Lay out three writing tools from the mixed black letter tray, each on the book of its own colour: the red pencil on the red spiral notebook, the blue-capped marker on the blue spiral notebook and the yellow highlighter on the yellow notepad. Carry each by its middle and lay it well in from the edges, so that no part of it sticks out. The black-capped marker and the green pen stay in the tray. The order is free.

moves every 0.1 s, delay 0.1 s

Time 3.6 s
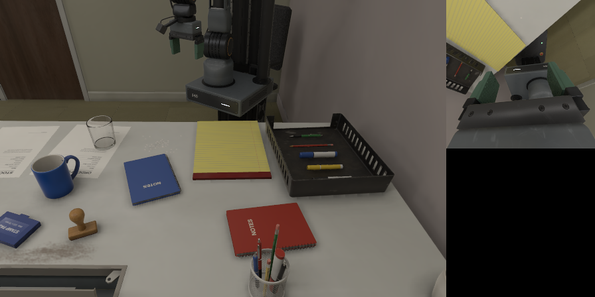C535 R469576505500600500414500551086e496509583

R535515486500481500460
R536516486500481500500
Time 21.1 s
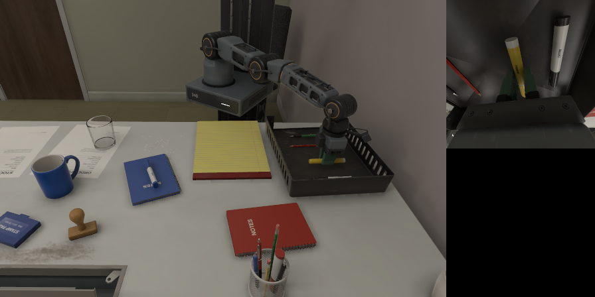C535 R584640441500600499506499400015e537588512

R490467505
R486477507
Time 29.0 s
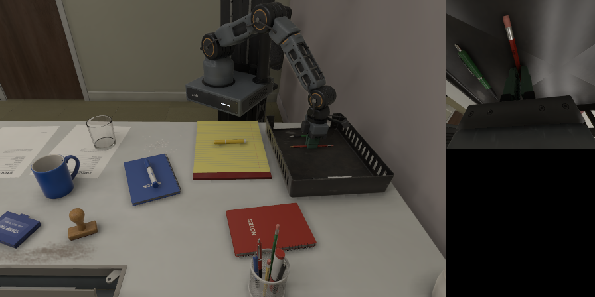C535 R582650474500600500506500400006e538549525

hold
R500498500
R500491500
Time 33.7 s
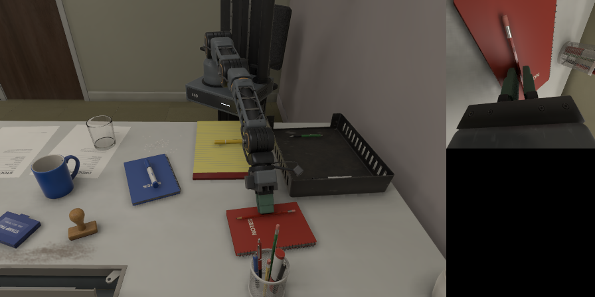C535 R528646388510578438512438423013e508589500

hold
hold
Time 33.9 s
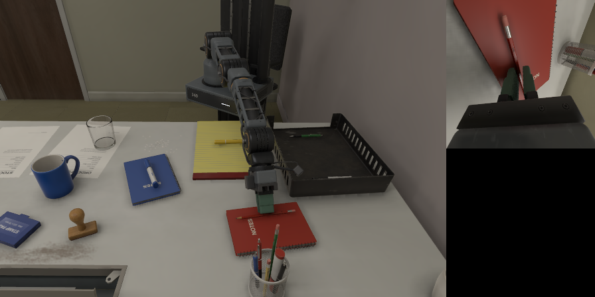C535 R528646388510578438512438423013e508589500

hold
R499491503501500500540
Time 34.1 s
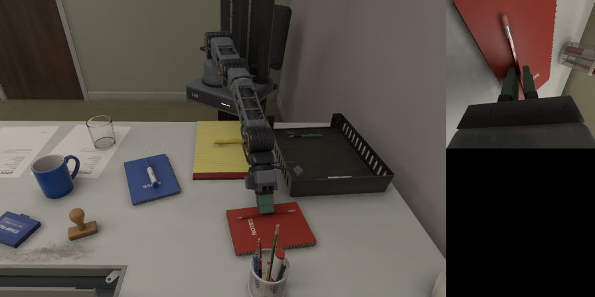C535 R528646388510578438512438423013e508589500

R499478508502500500540
R497462516506500501540
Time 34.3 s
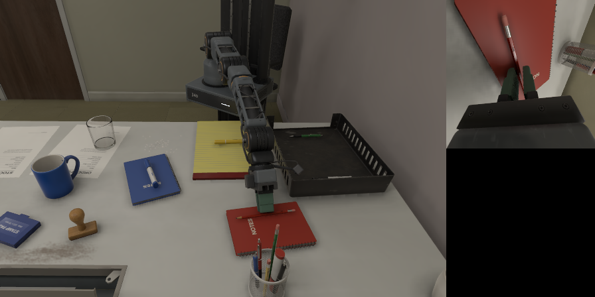C535 R528644388510579439512438422013e508587500

R496455524510500502540
R495453528512500502540
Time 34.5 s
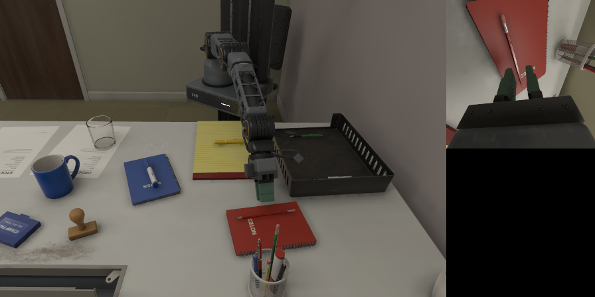C535 R527635392509582443513442419026e508576500

R496455529513500502540
R496463525511500502540
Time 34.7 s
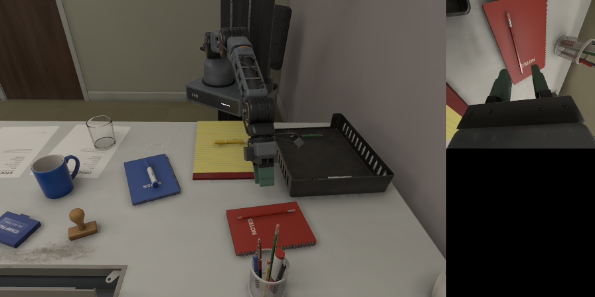C535 R526626398508586450514449415044e507564503

R497472519509500501540
R498485511505500501537
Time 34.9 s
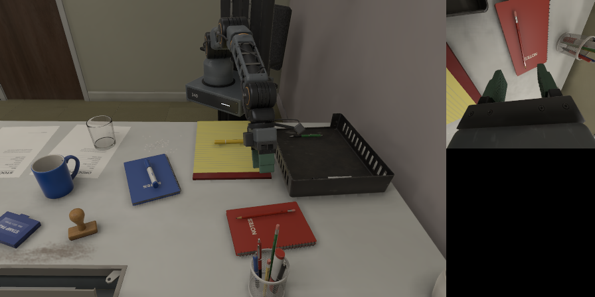C535 R526619403507590456514456411062e507557505

hold
hold
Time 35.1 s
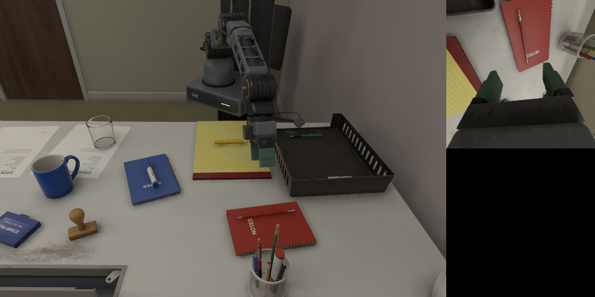C535 R525616405506591459514458410080e507554507

hold
hold
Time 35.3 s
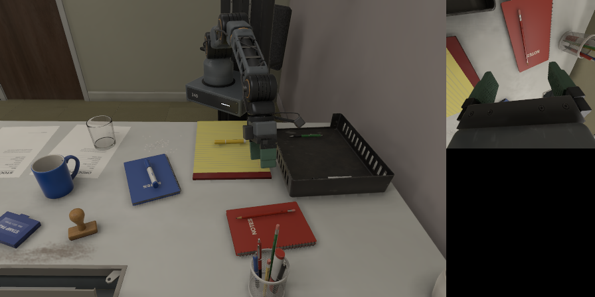C535 R525616405506591459515459410094e507554507

hold
hold
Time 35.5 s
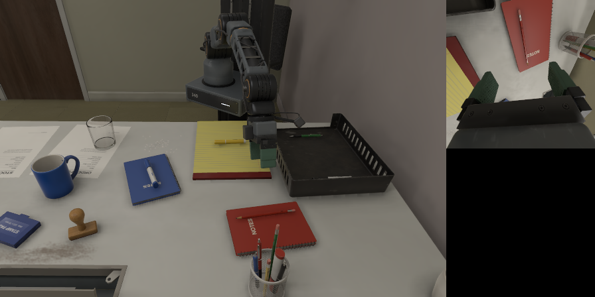C535 R525616405506591459515459410094e507554507

hold
hold
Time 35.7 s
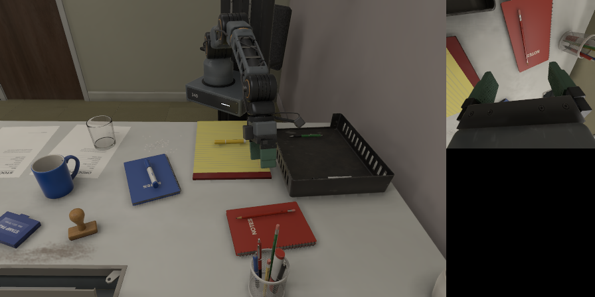C535 R525616405506591459514459410094e507554507

hold
hold
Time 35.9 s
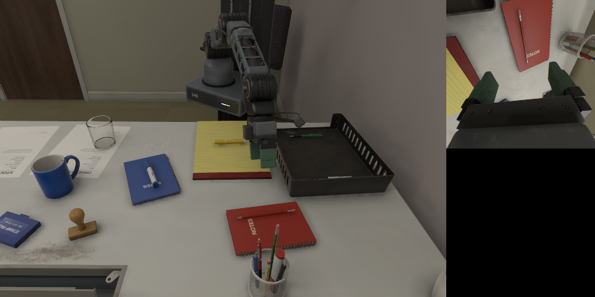C535 R525616405506591459514459410094e507554507

hold
hold
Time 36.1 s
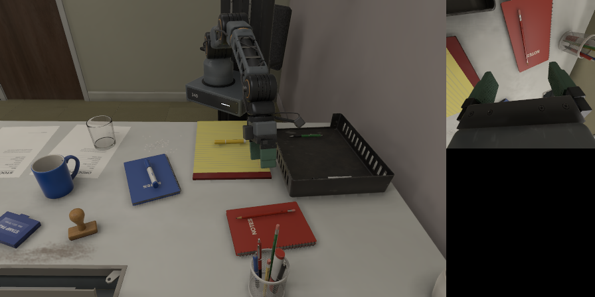C535 R525616405506591459514459410094e507554507

done
